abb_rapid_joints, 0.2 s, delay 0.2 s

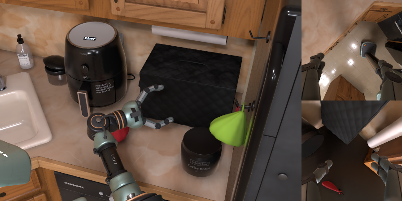R joints 26 11 82 -78 -88 28, 546 -549 256, 0 -100 0, 70 0 72, 94, tips 0 -56 146, 12 55 147, -12 55 147. L joints 15 138 83 137 -110 85, 324 497 589, 0 0 -100, 0 -100 0, 126, tips 0 75 145, 12 -74 147, -12 -74 147. Torso joints 820. Camera -225 -90 1027, 68 -36 -64, -47 -88 0
T_ROB_R: MoveAbsJ [26.0,11.4,82.2,-78.4,-88.4,27.6], vmax, fine, tool0;
T_ROB_R: g_MoveTo 94.4;
T_ROB_R: Set_thumb [0.0,-56.4,145.6];
T_ROB_R: Set_index [11.5,54.9,146.8];
T_ROB_R: Set_middle [-11.5,55.3,146.6];
T_ROB_L: MoveAbsJ [15.4,138.2,83.1,136.7,-110.4,85.1], vmax, fine, tool0;
T_ROB_L: g_MoveTo 126.1;
T_ROB_L: Set_thumb [0.0,75.1,145.4];
T_ROB_L: Set_index [11.5,-74.1,146.5];
T_ROB_L: Set_middle [-11.5,-74.1,146.5];
Set_torso [820.0];

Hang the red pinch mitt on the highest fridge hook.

T_ROB_R: MoveAbsJ [23.9,7.8,89.5,-73.0,-80.0,60.0], vmax, fine, tool0;
T_ROB_R: g_MoveTo 95.0;
T_ROB_R: Set_thumb [0.0,-56.7,145.5];
T_ROB_R: Set_index [11.5,55.3,146.8];
T_ROB_R: Set_middle [-11.5,55.2,146.5];
